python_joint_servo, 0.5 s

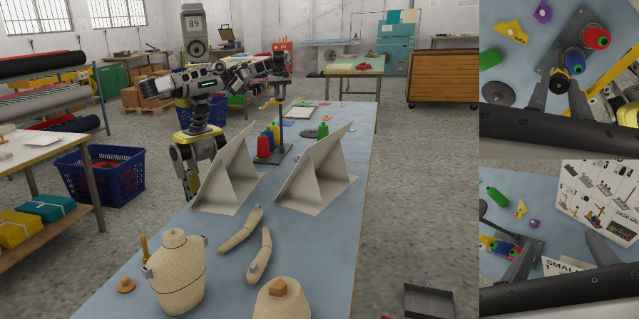R joints 103 38 -84 105 95 -57 12, 487 -11 376, 37 60 -71, 85 -52 1, 75. L joints 122 67 -103 120 -72 98 -163, 355 275 311, 0 1 -100, -59 -81 -1, 28. Torso joints 454. Base. Camera 1668 -1010 712, -74 56 -37, 62 78 -6
right.servo_j([1.796, 0.670, -1.461, 1.835, 1.654, -0.993, 0.211])
right.gripper.move(0.075)
left.servo_j([2.126, 1.167, -1.805, 2.089, -1.252, 1.712, -2.850])
left.gripper.move(0.028)
torso.move(0.454)
base.move(0.000, 0.000, 0.000)

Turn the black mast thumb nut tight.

left.servo_j([2.120, 1.171, -1.803, 2.082, -1.242, 1.710, -2.848])
left.gripper.move(0.040)
